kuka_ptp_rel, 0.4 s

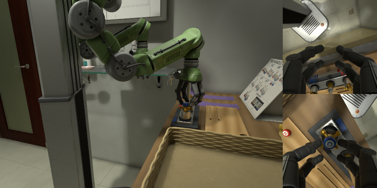R joints -17 -15 39 89 120 148 16, 417 -94 115, 0 0 -100, -52 86 0, 31, tips 18 -23 146, 18 24 147, -18 22 146, -18 -23 146. L joints -10 -61 57 121 72 -162 -53, 244 170 191, 0 0 -100, 70 71 0, 24, tips 18 20 147, 18 -20 147, -18 -20 147, -18 20 147. Torso joints 839. Base. Camera 155 -793 345, 8 96 -26, 100 -9 -1

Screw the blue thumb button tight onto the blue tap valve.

R: PTP_REL {A1 -1.74, A2 -6.34, A3 7.95, A4 -3.38, A5 3.94, A6 -4.87, A7 -42.26}
R: SET_middle({middle_x 0.0, middle_y 1.2, middle_z 0.0})
L: GRIP(24.0)
